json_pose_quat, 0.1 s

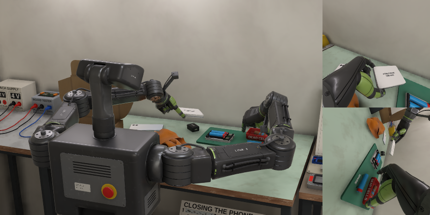R 636 -334 865, 58 -9 -81, 16 99 0, 63, tips 15 -6 125, 15 100 126, 6 43 74, -10 40 66, -22 39 59. L 680 -5 901, 39 -51 -77, -79 -62 0, 46, tips 14 -5 124, 15 -88 125, 6 -45 63, -10 -43 56, -22 -42 51. Base. Camera -1187 -653 1607, 88 34 -33, 35 -94 -3
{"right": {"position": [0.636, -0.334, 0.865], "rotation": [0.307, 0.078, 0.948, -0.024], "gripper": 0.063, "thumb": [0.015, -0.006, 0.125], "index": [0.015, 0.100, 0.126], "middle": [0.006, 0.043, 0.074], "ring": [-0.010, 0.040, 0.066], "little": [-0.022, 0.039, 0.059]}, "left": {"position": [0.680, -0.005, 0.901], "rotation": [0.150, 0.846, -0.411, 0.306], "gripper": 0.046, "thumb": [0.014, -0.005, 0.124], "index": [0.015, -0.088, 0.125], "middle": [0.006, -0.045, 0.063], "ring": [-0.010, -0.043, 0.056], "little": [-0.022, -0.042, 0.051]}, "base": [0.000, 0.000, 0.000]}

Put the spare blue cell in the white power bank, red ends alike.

{"right": {"position": [0.630, -0.333, 0.861], "rotation": [0.305, 0.047, 0.951, -0.013], "thumb": [0.016, -0.006, 0.124], "middle": [0.006, 0.044, 0.073], "little": [-0.021, 0.040, 0.059]}, "left": {"position": [0.681, -0.005, 0.901], "gripper": 0.031, "thumb": [0.017, -0.033, 0.121], "index": [0.017, -0.062, 0.123], "little": [-0.021, -0.042, 0.051]}}
